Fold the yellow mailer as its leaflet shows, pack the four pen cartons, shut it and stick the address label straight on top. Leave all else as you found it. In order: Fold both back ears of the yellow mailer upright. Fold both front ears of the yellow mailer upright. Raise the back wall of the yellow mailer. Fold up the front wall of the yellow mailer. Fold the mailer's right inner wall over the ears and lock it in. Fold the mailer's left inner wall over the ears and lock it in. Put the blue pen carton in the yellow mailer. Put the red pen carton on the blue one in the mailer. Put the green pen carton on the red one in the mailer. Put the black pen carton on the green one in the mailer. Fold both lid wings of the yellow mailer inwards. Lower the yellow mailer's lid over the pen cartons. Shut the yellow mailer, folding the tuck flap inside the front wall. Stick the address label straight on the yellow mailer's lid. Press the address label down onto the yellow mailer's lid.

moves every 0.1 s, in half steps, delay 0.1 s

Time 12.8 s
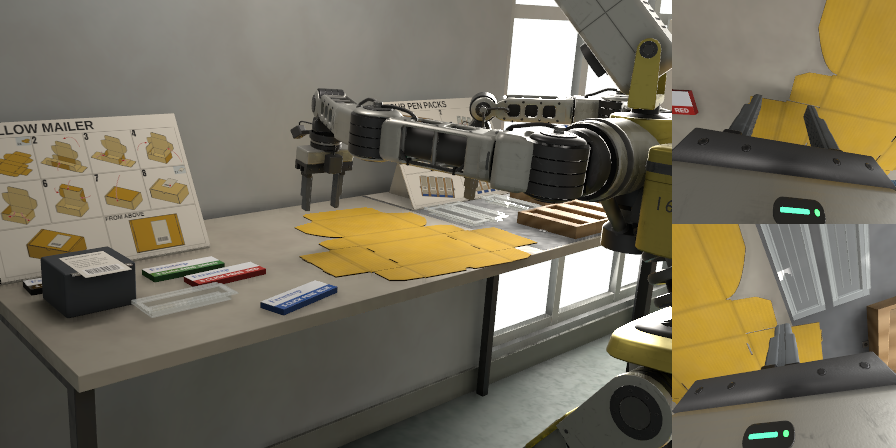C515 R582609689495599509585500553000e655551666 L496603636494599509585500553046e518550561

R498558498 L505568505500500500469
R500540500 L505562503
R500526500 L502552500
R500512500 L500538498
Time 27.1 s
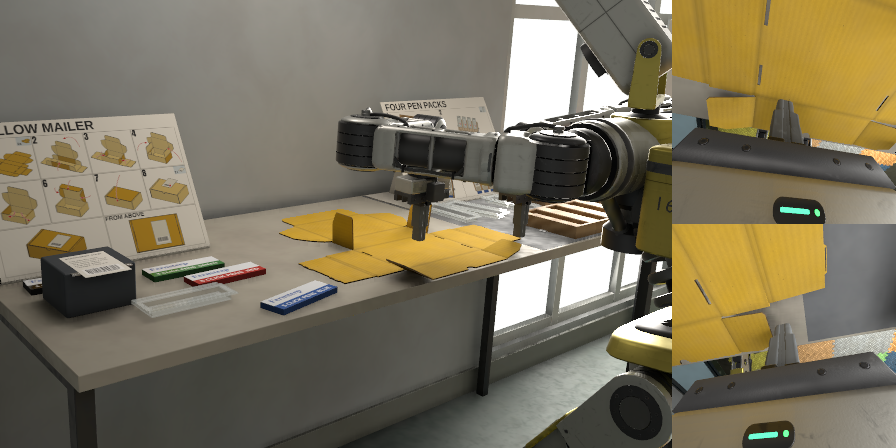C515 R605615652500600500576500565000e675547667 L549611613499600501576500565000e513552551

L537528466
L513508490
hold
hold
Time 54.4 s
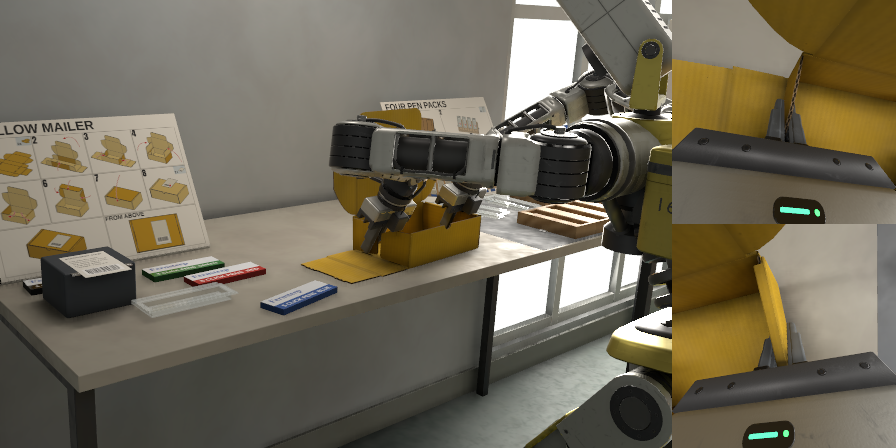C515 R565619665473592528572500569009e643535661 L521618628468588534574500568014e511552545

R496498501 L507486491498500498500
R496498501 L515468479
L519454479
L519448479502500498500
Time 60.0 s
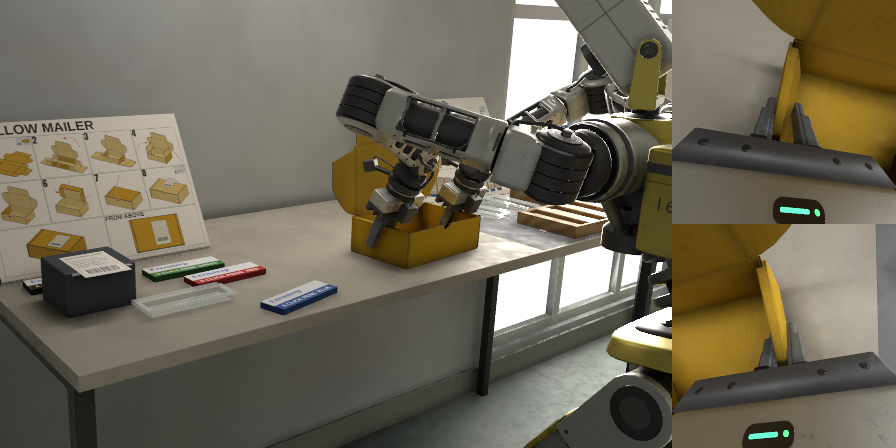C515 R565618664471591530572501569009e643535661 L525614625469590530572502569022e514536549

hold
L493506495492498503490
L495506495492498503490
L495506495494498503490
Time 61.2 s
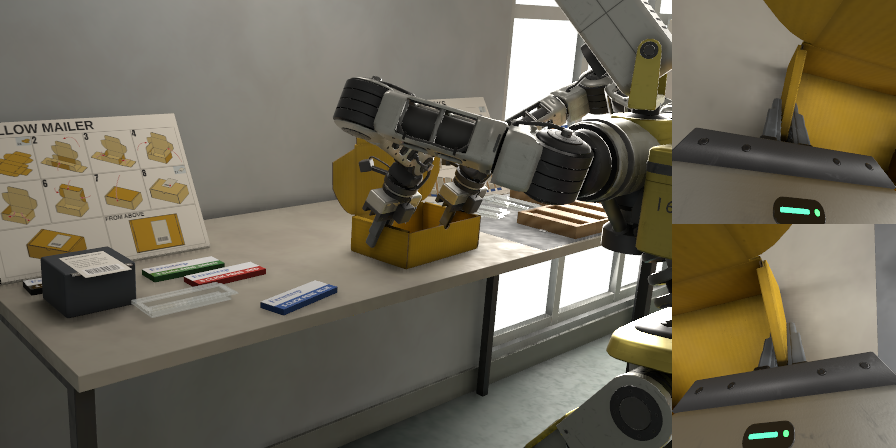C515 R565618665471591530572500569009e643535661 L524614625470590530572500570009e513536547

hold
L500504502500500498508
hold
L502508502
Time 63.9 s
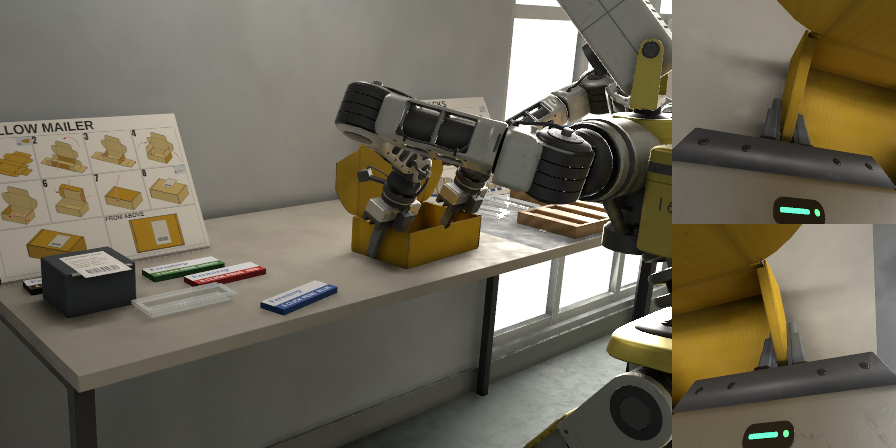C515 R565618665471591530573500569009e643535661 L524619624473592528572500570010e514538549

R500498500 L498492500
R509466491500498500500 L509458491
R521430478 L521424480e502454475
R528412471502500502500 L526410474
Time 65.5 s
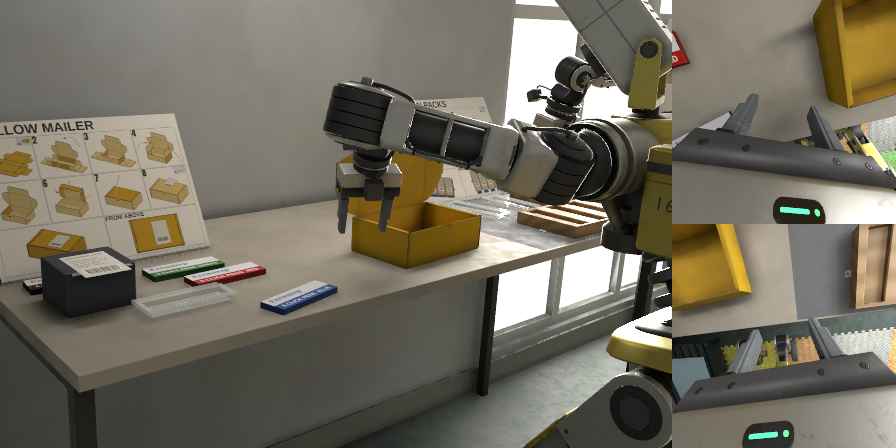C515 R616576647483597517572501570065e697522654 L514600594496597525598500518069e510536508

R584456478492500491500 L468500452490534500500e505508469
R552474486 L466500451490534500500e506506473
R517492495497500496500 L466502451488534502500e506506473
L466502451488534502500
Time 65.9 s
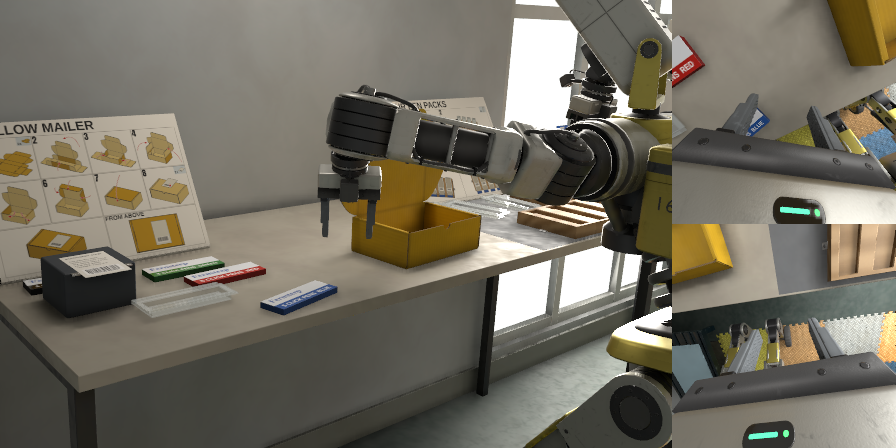C515 R630569643487598513572500570065e707527651 L507600584502598518600500492069e511538501

L466500451488536502500
L466500451490534504500
L466502451490534504500
L466500451488534504500
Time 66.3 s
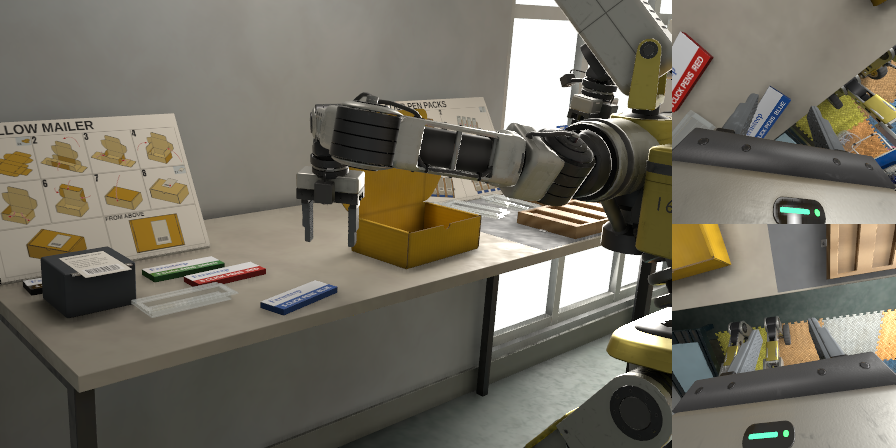C515 R630569643488599512572500570065e706526651 L500600573503599510594500466069e512540496

L466500453489534506500
L464500453491534508500
L466500455493532505500
L479500471494520503500
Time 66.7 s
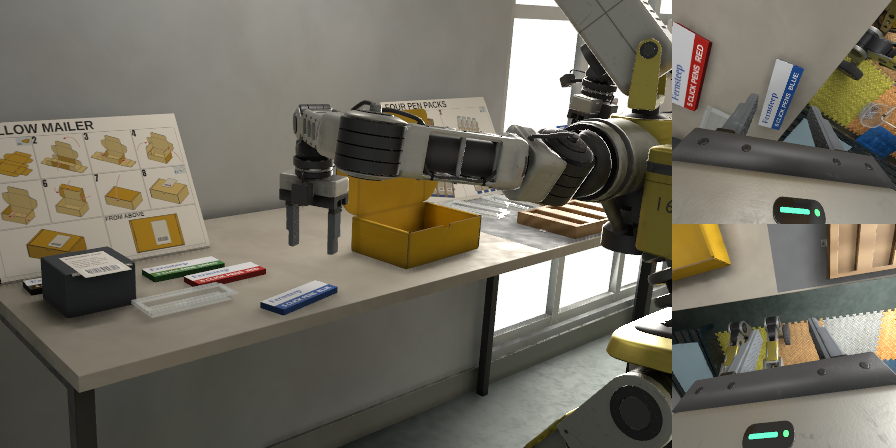C515 R630569643488599512572500570065e706526651 L492600562501600502582500443069e514543492

hold
hold
hold
L498528500500498500500
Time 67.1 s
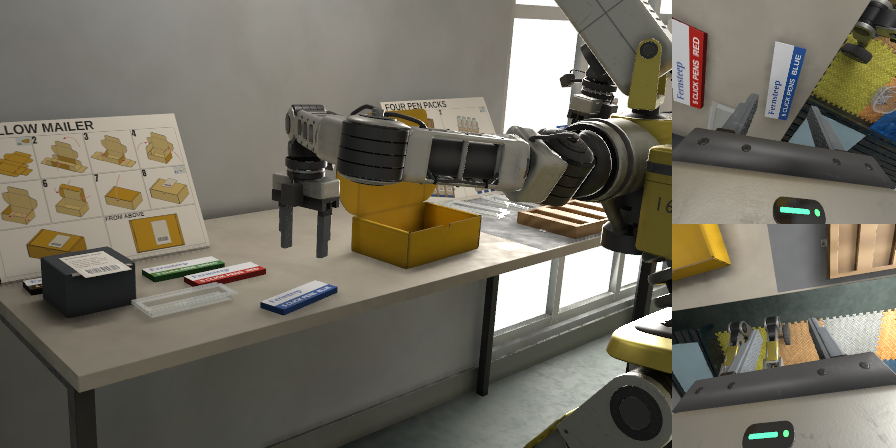C515 R630569643488599512572500570065e706526651 L490599560500600500579500438069e514543491

L498552500
L498562498500496500500e497504507
L498562498e497510505
L498564500e495518507
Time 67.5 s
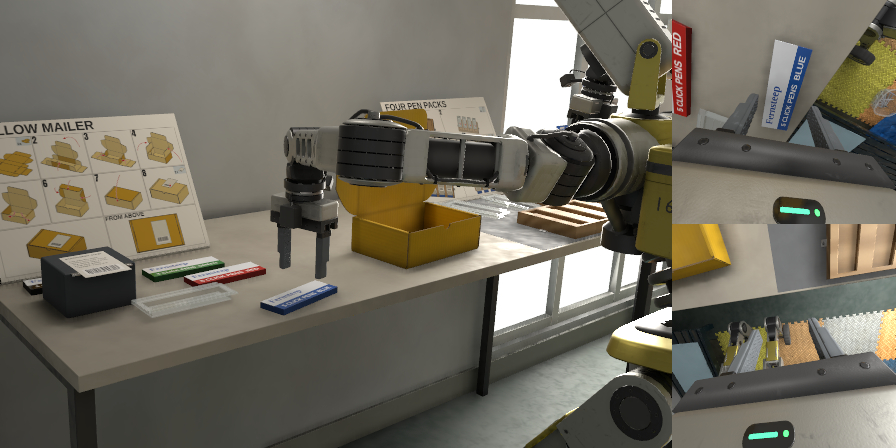C515 R630569643488599512572500570065e706526651 L490612560500600500580500440069e513545492

L498564498
L498540500500500502500
hold
hold
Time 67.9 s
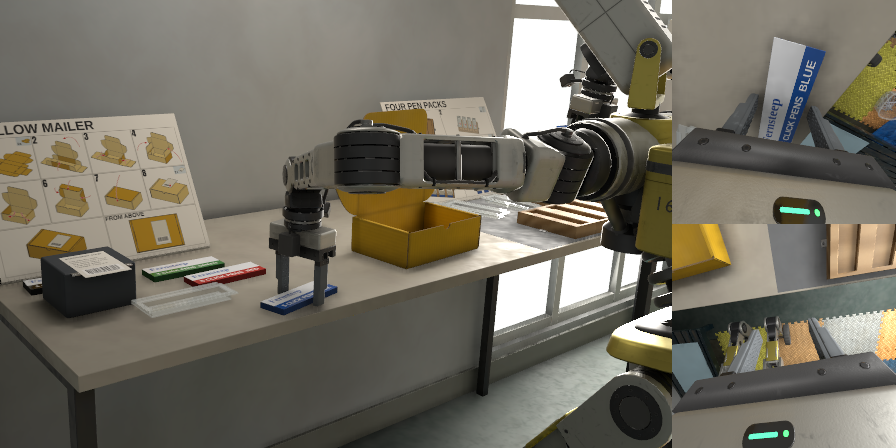C515 R630569643488599512572500570065e706526651 L490621560500600500580500440069e512547494

hold
L500500500500500500476
hold
hold
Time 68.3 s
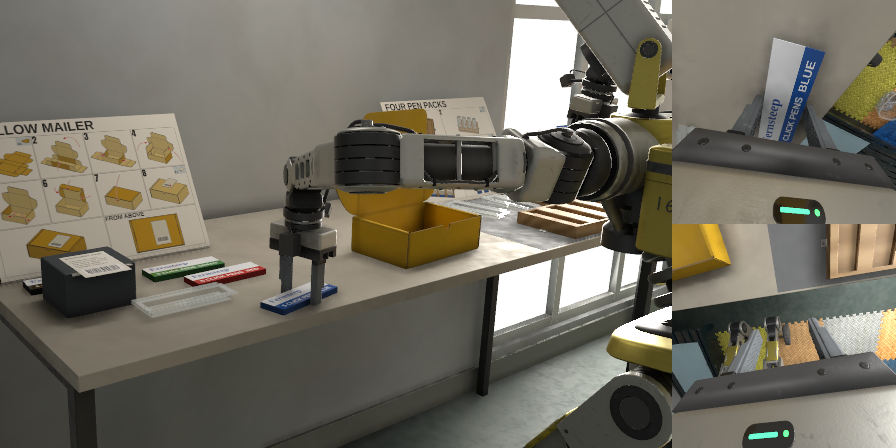C515 R630569643488599512572500570065e706526651 L490621560499600500580500440051e512547494

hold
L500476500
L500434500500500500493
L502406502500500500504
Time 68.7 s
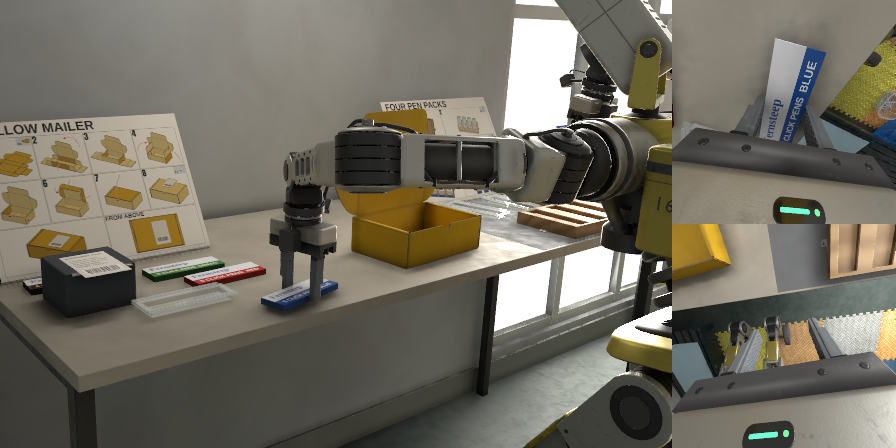C515 R630569643488599512572500570065e706526651 L490614560499600500580501440051e513546492

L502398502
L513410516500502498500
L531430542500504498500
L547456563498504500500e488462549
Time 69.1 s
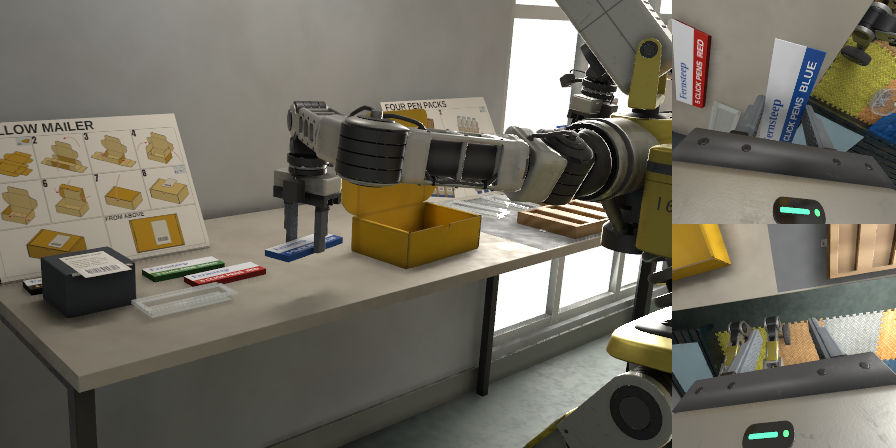C515 R630569643488599512572500570065e706526651 L493595564500600500579500439052e513542494

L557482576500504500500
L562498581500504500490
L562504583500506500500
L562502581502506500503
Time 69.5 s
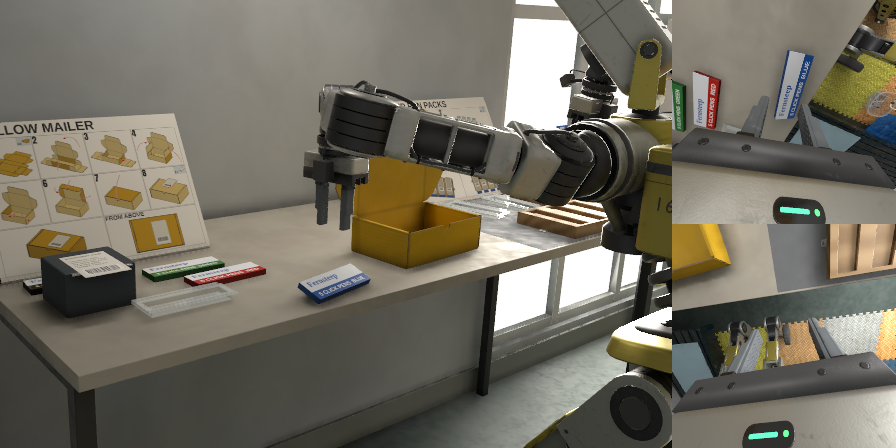C515 R630569643488599512572500570065e706526651 L506593581499600499577500436042e510535510

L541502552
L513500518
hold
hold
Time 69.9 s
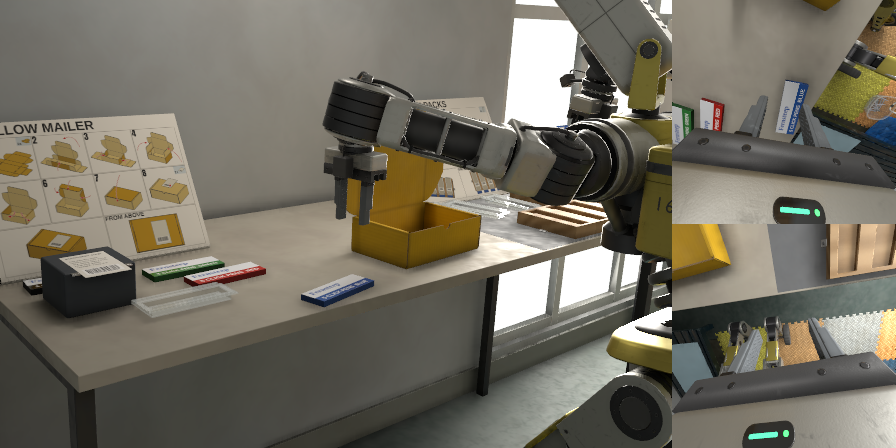C515 R630569643488599512572500570065e706526651 L511593588499600500576500435045e509534516

hold
L495526479500500500524
L489552457500498500500
L488562447
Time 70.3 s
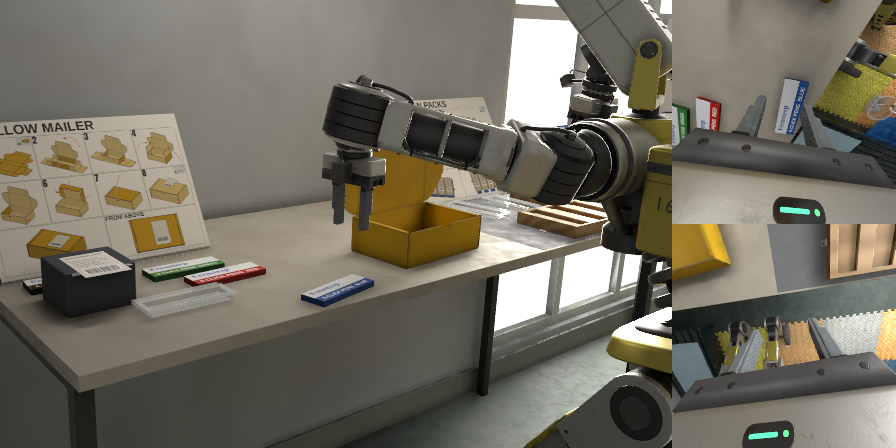C515 R630569643488599512572500570065e706526651 L510598584500600500576500436069e509537512

L488560447500498500500
L488560449500498500500
L488560453500498500500
L493564471
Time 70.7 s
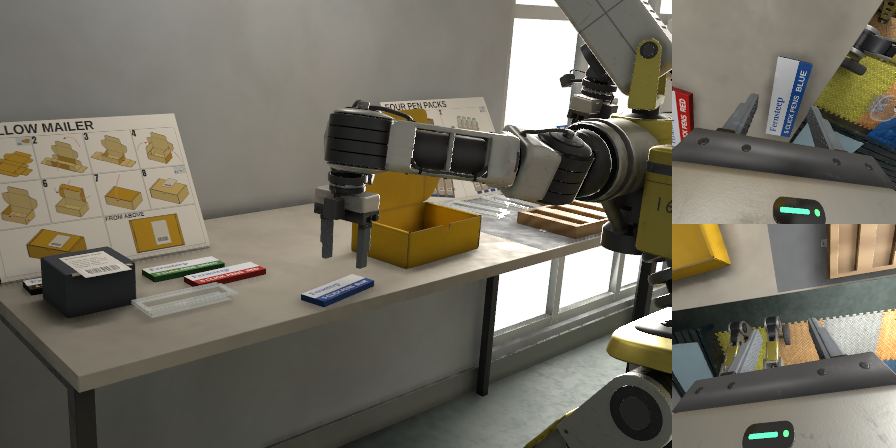C515 R630569643488599512572500570065e706526651 L507612572500600500577500437069e510544501

L498564490
L500542498
hold
hold
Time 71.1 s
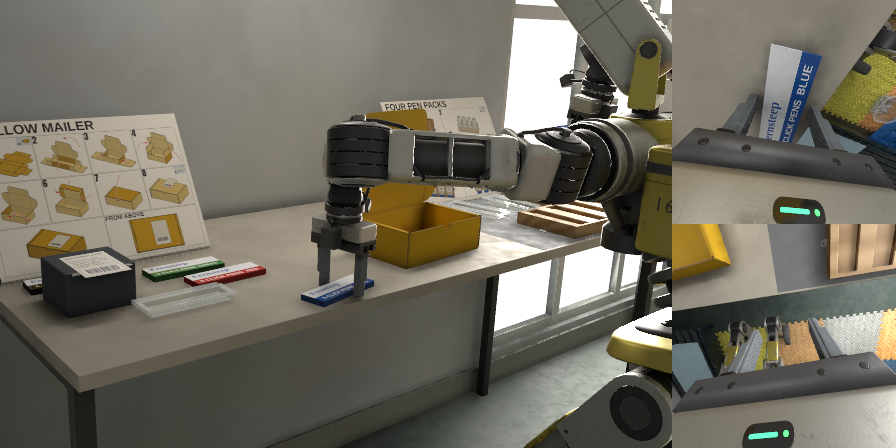C515 R630569643488599512572500570065e706526651 L507621571500600500577500437069e510546501

L500498502500500500471
hold
L500500500
hold
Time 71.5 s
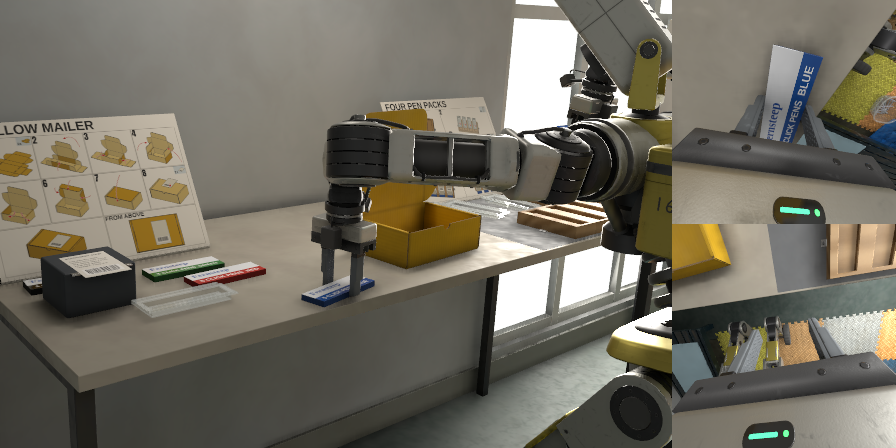C515 R630569643488599512572500570065e706526651 L507621571500600500577500437051e510546502

L500494500
L500456500e503482495
L500412502
L502394502
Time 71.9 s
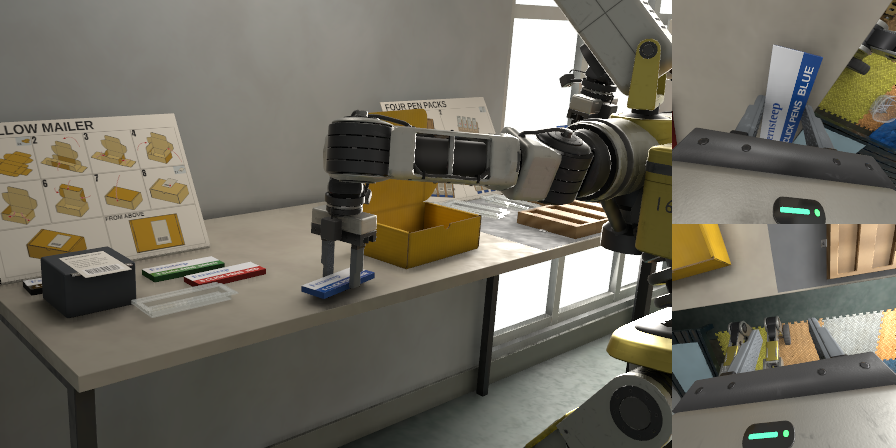C515 R630569643488599512572500570065e706526651 L507611571499600500577501437051e511543500

L505400507500502498500
L521420533500504498500
L538446563498504500500
L549474581498504500500e491460584
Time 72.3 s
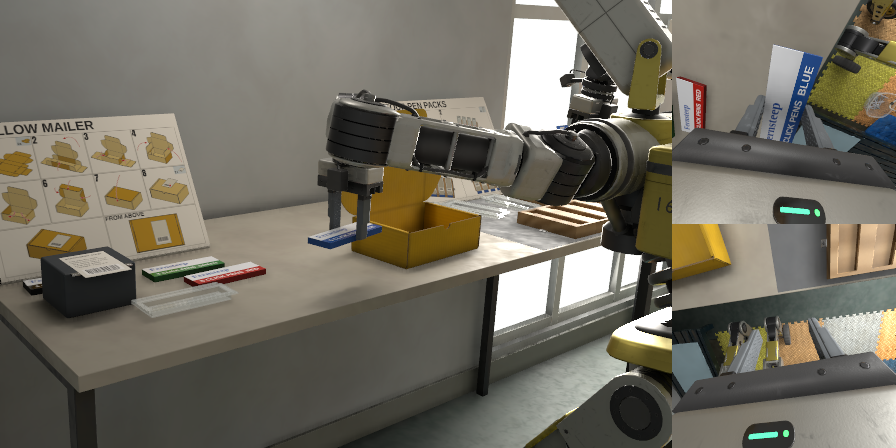C515 R630569643488599512572500570065e706526651 L512593579500600500576500435051e510537506

L555494588500504500500e496466592
L557500590502504500500e501476595
L557502590502504500500e507484596
L557502590502504500500e514486597
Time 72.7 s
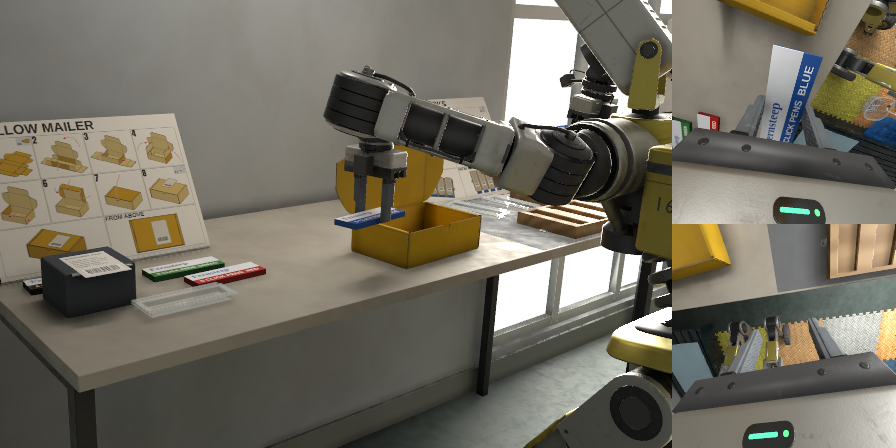C515 R630569643488599512572500570065e706526651 L524592598500600500574500433051e510531528

L555502588500504500500e519492596
L555502588500504500500e527492595
L557502590502504500500
L557500590502504500500
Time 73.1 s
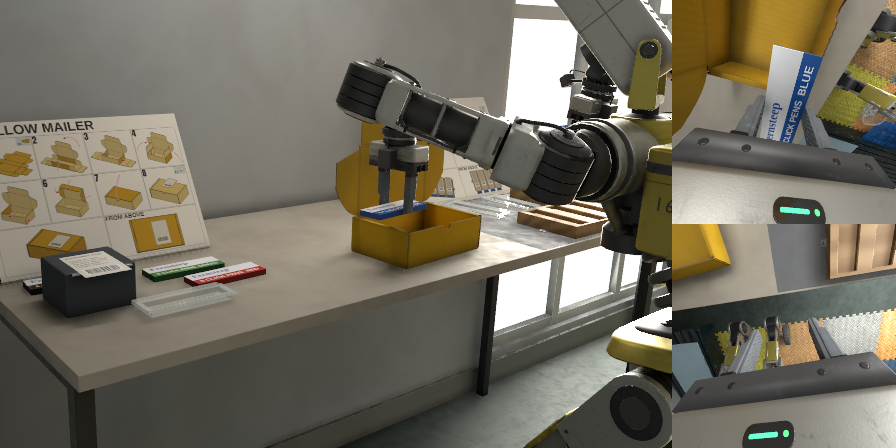C515 R630569643488599512572500570065e706526651 L536593618500600499572500430051e516529549

L557500588502504500500
L555502588502504500500
L550502583500504500500
L533502551
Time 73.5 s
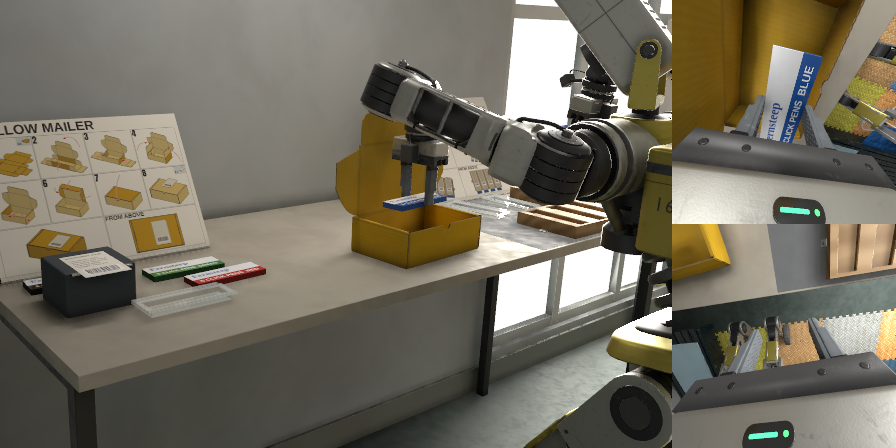C515 R630569643488599512572500570065e706526651 L549593637500600499570499428051e528532569

L511500517502502502500
hold
hold
hold
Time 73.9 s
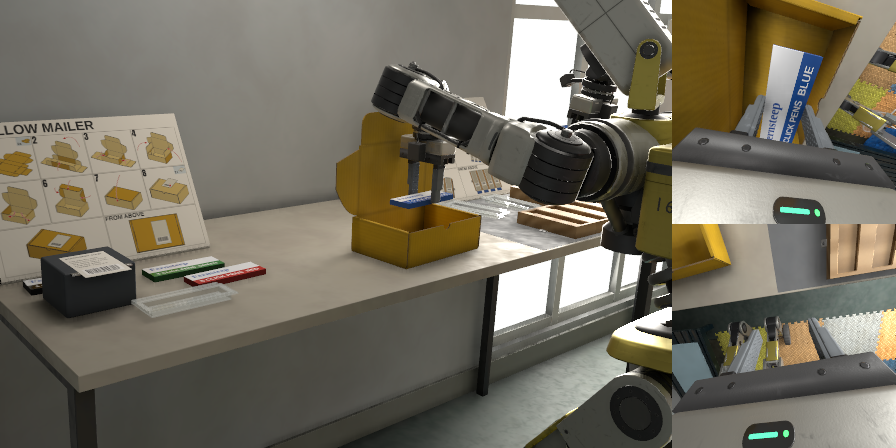C515 R630569643488599512572500570065e706526651 L550593639500600500569500428051e529532570

hold
L495542505
L491586509
L491604509
L493596509
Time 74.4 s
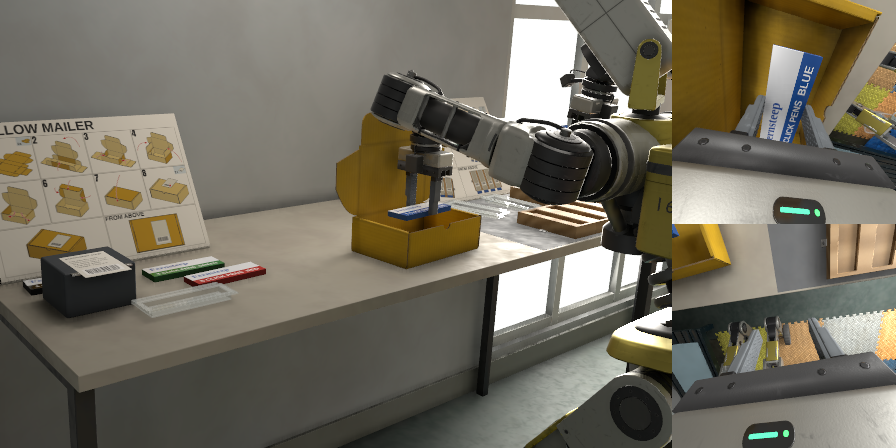C515 R630569643488599512572500570065e706526651 L549606641500600500569500428051e529540573

L497574507
L498546502500500500515e505516507
L500520500e502504502
hold
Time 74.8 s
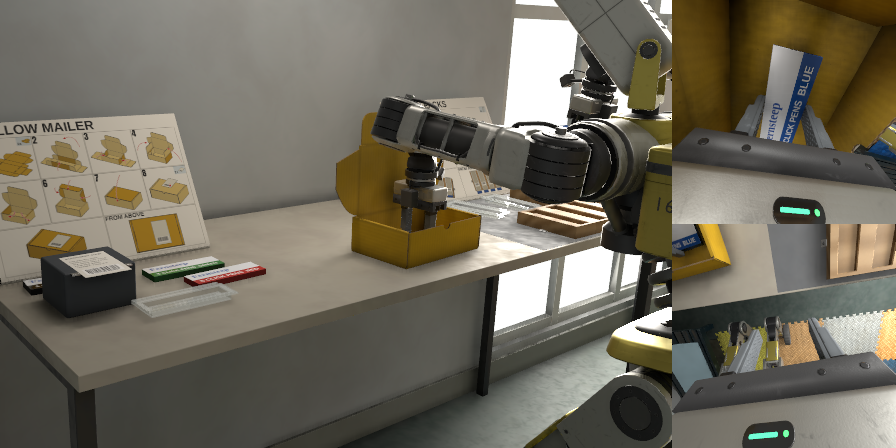C515 R630569643488599512572500570065e706526651 L548620642500600500569500428065e530545575

hold
L500492498
L501454496
L505414493
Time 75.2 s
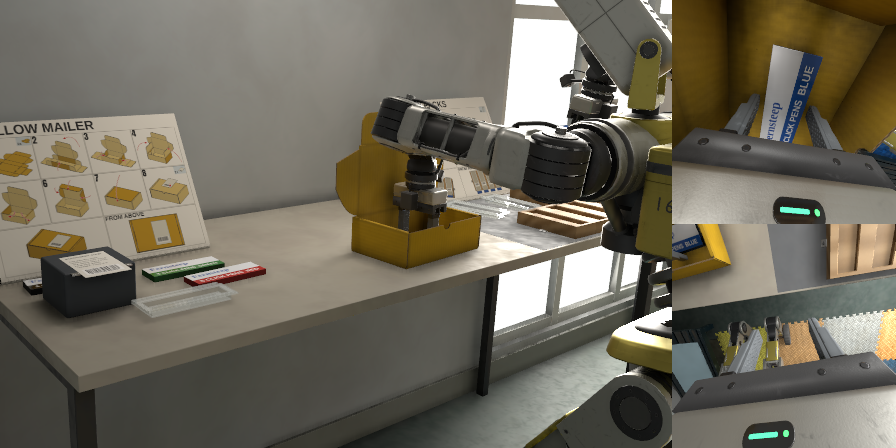C515 R630569643488599512572500570065e706526651 L548618641500600499569500428066e529543574

L504396489500500500497
L501400480498500500500
L485424454496500503500
L470452426497500505500
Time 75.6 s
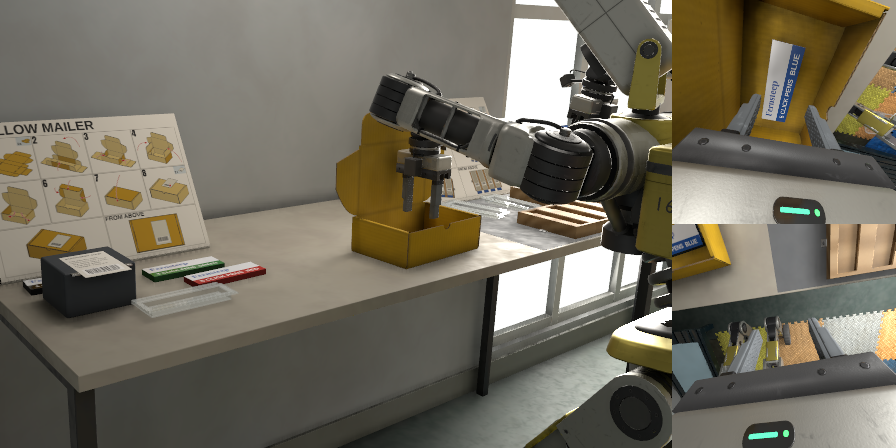C515 R630569643488599512572500570065e706526651 L548597638499600499569500428063e526532568

L457478410496502503500
L449494407494502503500e456482418
L439502412494500503500
L432502418494500503500
